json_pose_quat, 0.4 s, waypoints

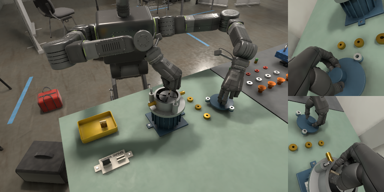R 474 133 951, 0 0 -100, 58 82 0, 2, tips 15 34 124, 16 58 125, 6 44 74, -10 40 66, -21 39 60. L 471 385 845, 0 0 -100, -73 68 0, 28, tips 14 -25 124, 24 -68 125, 5 -68 125, -10 -43 56, -22 -42 51. Base. Camera 1037 -51 1417, -76 10 -65, 17 98 -5
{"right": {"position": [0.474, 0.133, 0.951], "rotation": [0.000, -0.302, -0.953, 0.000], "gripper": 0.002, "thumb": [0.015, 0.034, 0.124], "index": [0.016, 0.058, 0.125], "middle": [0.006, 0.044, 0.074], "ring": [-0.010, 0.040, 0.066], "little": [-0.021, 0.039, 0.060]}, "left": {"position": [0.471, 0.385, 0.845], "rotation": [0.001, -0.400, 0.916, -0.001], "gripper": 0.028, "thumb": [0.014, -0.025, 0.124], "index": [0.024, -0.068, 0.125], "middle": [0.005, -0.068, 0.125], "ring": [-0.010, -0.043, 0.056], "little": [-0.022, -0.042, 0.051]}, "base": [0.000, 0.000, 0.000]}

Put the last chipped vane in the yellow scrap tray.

{"right": {"position": [0.474, 0.133, 0.947], "gripper": 0.001, "thumb": [0.014, 0.037, 0.124], "index": [0.015, 0.059, 0.125], "little": [-0.022, 0.039, 0.060]}, "left": {"position": [0.471, 0.386, 0.846], "gripper": 0.013, "thumb": [0.016, -0.048, 0.117], "index": [0.022, -0.054, 0.120], "middle": [0.006, -0.058, 0.121], "ring": [-0.010, -0.044, 0.056], "little": [-0.021, -0.042, 0.051]}}
